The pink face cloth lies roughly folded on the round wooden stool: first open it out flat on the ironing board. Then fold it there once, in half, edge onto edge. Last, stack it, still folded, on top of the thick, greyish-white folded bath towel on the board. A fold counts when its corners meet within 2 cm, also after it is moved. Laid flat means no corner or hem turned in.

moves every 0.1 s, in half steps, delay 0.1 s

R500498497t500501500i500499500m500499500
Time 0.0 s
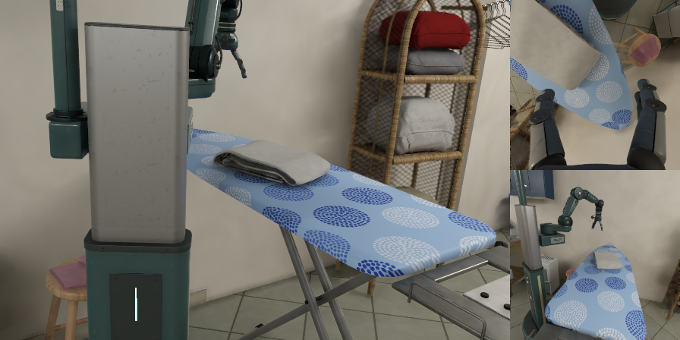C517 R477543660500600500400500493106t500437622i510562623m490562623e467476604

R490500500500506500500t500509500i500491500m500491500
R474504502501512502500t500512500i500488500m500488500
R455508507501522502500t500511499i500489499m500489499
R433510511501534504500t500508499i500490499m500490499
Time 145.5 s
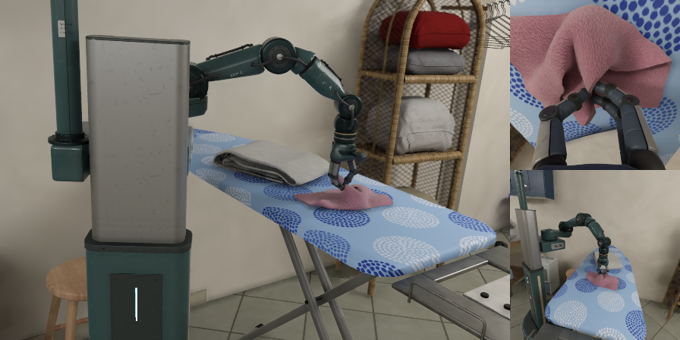C517 R565608593503600502413504450002t500486620i510504622m490500621e514522588

R490484470502494496500
R485480461503492498500
R483482458503492498500
R476488463502494496500
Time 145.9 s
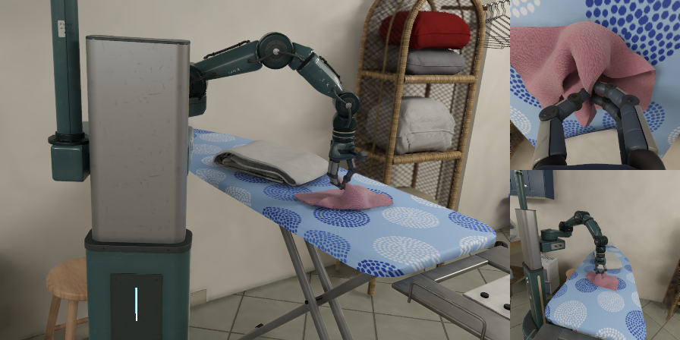C517 R563605587505600504416506446001t500486620i510504622m490500621e511517584

R468498472502494493500
R460512488504494492500
R460522501507494492500
R465522510505496494500
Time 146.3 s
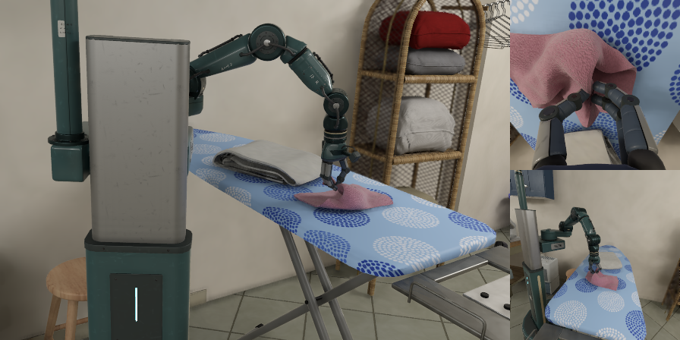C517 R557605582509599506418511443001t500486620i510504622m490500621e506513582

R470520513504498495500
R475518514502500496500
R480514513502500496500
R489508509
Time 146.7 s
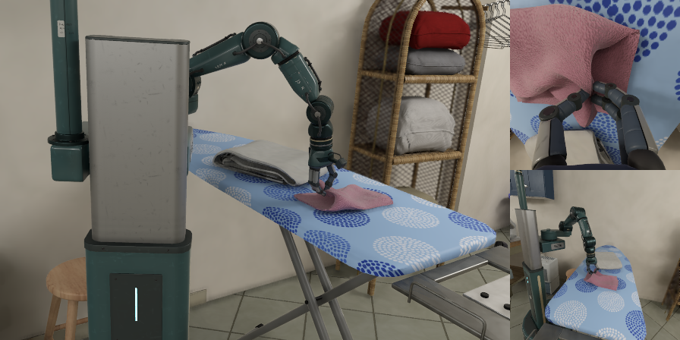C517 R550610585514599510420517442001t500486620i510504621m490500621e502513583

hold
hold
hold
R494496495503500498500
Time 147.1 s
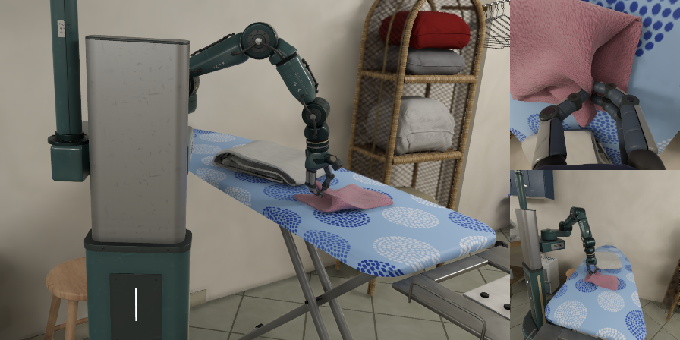C517 R549611586514598510420518442001t500486620i510504621m490500621e502513583

R490492490505500494500
R486492488507500492500
R489492489505500494500
R494496492502500496500
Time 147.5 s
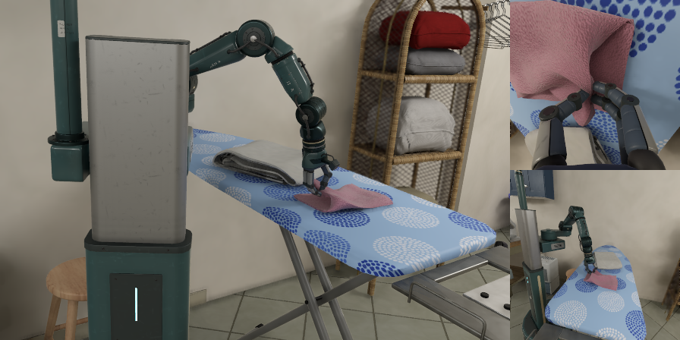C517 R547610584519597514421524443001t500485620i510503621m490499621e499511581

R498498497
hold
hold
hold
Rt500518491i500488493m500490494
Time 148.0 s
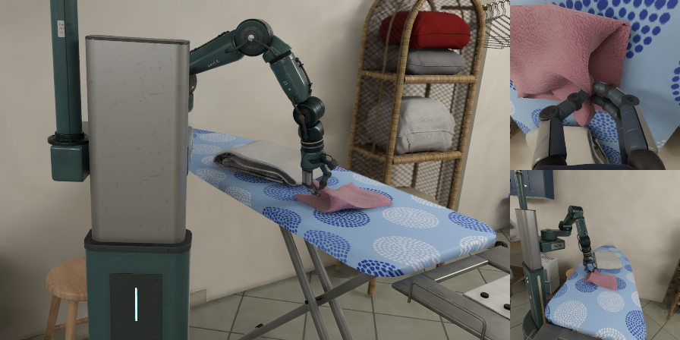C517 R547610583520597514421524443002t500485620i510503621m490499621e499511581

Rt500497500i500512501m500515502
Rt500478503i500528503m500531504
Rt500472503i500534502m500536503
Rt500477501i500529500m500531500
Ri500516499m500517499
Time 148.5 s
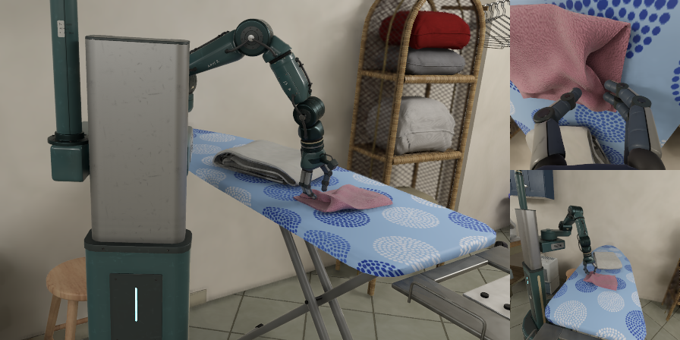C517 R547610583520597514421524443050t500465623i510530624m490529625e499511581

Rt500497500i500507499
Ri500502500
R496498498
R493498498
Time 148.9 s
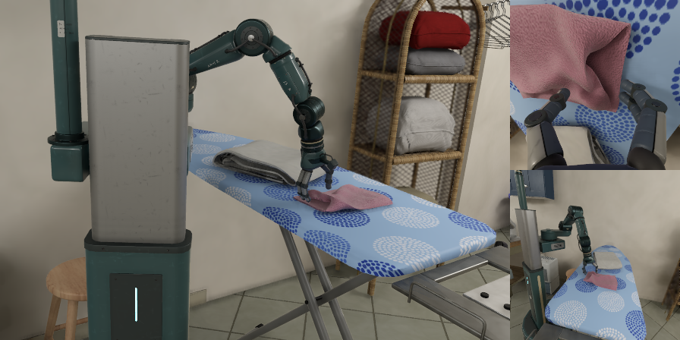C517 R547610583520597514421524443067t500459623i510540623m490540624e498511581

R492498496
R494494495
R495488496498500504500
R494484495496500505500
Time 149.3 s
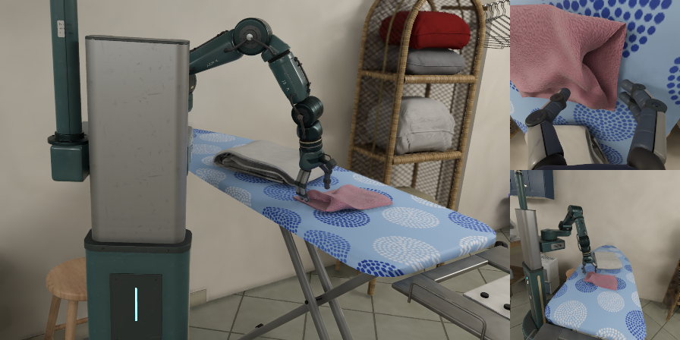C517 R546609583519597514421524443067t500459623i510541623m490540624e498510580

R494480495496500505500
R495478496495500506500
R497470500495500509500
R501458502495500509500
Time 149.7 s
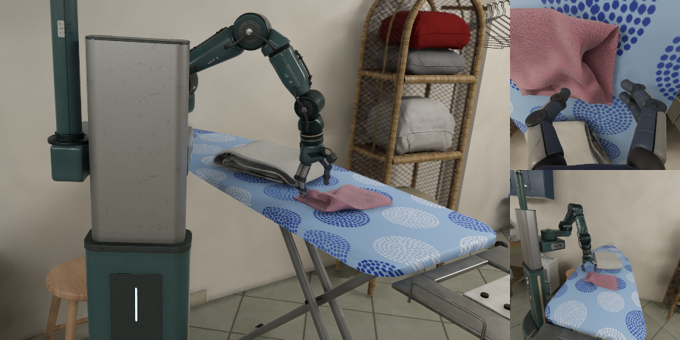C517 R545604582514598511420518442067t500459623i510541623m490540623e497506581

R508448504490500507500
R516442508485500507500
R535438516477500500500
R558434523471502492500
